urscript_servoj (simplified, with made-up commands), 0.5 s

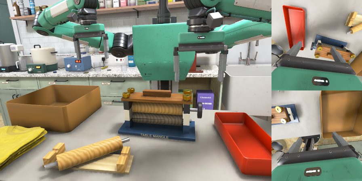R joints 131 62 -104 125 -62 97 -116, 418 -278 262, 0 0 -100, -3 -100 0, 110. L joints 104 29 -89 90 -78 98 -119, 611 110 214, 0 0 -100, -2 -100 0, 105. Torso joints 603. Base. Camera 1138 32 334, -94 -18 -29, -17 98 -5
right: servoj([2.2873, 1.0800, -1.8204, 2.1795, -1.0787, 1.7006, -2.0255])
right: rq_move(0)
left: servoj([1.8118, 0.5048, -1.5477, 1.5762, -1.3583, 1.7089, -2.0721])
left: rq_move(11)
set_torso([0.603])
set_base([0.000, 0.000, 0.0000])

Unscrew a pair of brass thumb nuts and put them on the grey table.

right: servoj([2.3406, 0.9760, -1.9018, 2.1231, -1.0491, 1.6265, -1.2823])
right: rq_move(38)
left: servoj([1.7905, 0.5501, -1.4837, 1.8016, -1.3444, 1.7240, -2.5289])
left: rq_move(145)
set_base([0.000, 0.000, -0.0001])
